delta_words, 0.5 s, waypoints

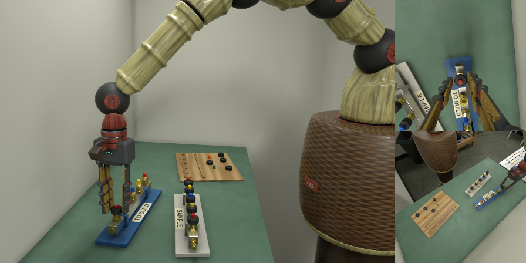R -197 400 793, 1 100 1, -97 0 25, 36. Base. Camera 1333, 1 24 97, 100 -3 0

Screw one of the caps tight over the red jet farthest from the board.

R up 1 ccw 63 B500500500
